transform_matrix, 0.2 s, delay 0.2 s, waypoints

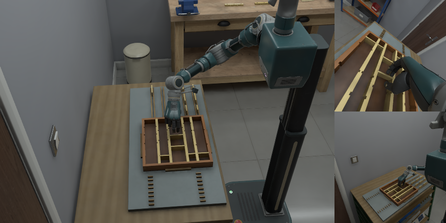R 477 -39 906, 2 7 -100, 14 99 7, 22, tips 15 28 125, 24 65 126, 6 65 125, -10 40 64, -22 40 58. Base. Camera 574 1251 2147, -3 -75 -66, -100 6 -2
matrix: -0.990 0.137 0.019 0.477 0.138 0.988 0.068 -0.039 -0.009 0.070 -0.998 0.906; gripper: 0.022; thumb: 0.015 0.028 0.125; index: 0.024 0.065 0.126; middle: 0.006 0.065 0.125; ring: -0.010 0.040 0.064; little: -0.022 0.040 0.058
base: 0.000 0.000 0.000

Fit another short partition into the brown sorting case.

matrix: -0.825 0.565 0.030 0.473 0.566 0.823 0.045 -0.099 0.000 0.054 -0.999 0.906; gripper: 0.023; index: 0.024 0.066 0.125; ring: -0.010 0.040 0.066; little: -0.021 0.039 0.058
